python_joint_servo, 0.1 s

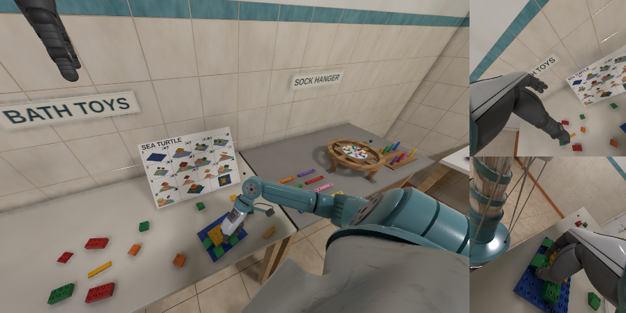R joints 10 47 -27 107 77 -71 -64, 331 -222 34, 0 0 -100, 2 100 0, 15, tips 15 26 124, 16 67 125, 7 44 63. L joints 122 -5 -57 62 64 -114 59, 472 -32 598, 0 0 -100, -100 0 0, 96, tips 15 12 123, 21 -106 124, 4 -106 125. Torso joints 386. Base. Camera 110 -55 635, 61 -50 -62, -63 -77 0
right.servo_j([0.180, 0.818, -0.466, 1.874, 1.345, -1.235, -1.123])
right.gripper.move(0.015)
right.move_thumb(0.015, 0.026, 0.124)
right.move_index(0.016, 0.067, 0.125)
right.move_middle(0.007, 0.044, 0.063)
left.servo_j([2.124, -0.083, -0.998, 1.087, 1.119, -1.989, 1.024])
left.gripper.move(0.096)
left.move_thumb(0.015, 0.012, 0.123)
left.move_index(0.021, -0.106, 0.124)
left.move_middle(0.004, -0.106, 0.125)
torso.move(0.386)
base.move(0.000, 0.000, 0.000)

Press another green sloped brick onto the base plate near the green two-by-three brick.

right.servo_j([0.182, 0.814, -0.468, 1.864, 1.342, -1.232, -1.130])
right.gripper.move(0.000)
right.move_thumb(0.016, 0.039, 0.121)
right.move_index(0.017, 0.053, 0.122)
right.move_middle(0.007, 0.045, 0.063)
